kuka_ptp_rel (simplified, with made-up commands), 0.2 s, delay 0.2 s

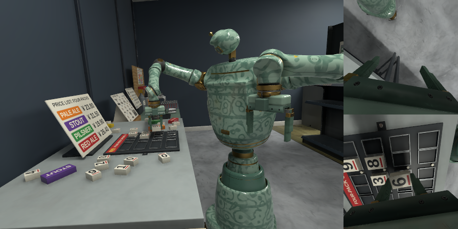R joints -46 139 38 113 124 -67 12, 457 -247 924, -1 -1 -100, -89 46 0, 49. L joints 116 80 -99 119 135 -117 78, 402 387 1002, 0 -1 -100, 0 100 -1, 110. Torso joints 284. Base. Camera 968 714 1188, -54 -83 -18, -83 55 -7

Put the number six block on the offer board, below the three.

R: PTP_REL {A1 -0.14, A2 0.02, A3 -0.06, A4 0.09, A5 -0.28, A6 0.21, A7 0.13}
R: GRIP(34.8)
L: PTP_REL {A1 0.02, A2 0.02, A3 0.01, A4 0.06, A5 0.02, A6 -0.02, A7 0.06}
